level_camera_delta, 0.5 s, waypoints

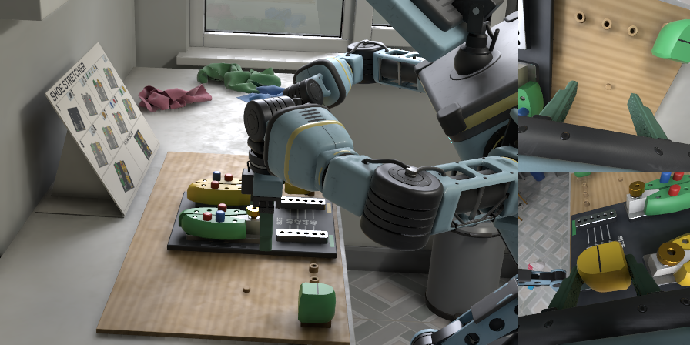R 109 670 1543, -4 60 -80, -100 -1 5, 60. L 35 640 1233, 0 100 0, -5 0 -100, 72. Base. Camera 757, 1 39 92, 100 -3 0

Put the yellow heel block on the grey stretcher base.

R499503496497500500490 L500500500
